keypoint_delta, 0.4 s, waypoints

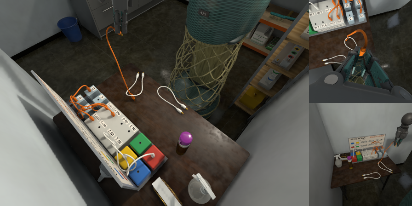R -165 415 633, -18 98 -6, -25 1 97, 15. Base. Camera 801, -3 86 51, 100 4 0

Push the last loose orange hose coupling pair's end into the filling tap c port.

R462581457454479472445479454 B500500500
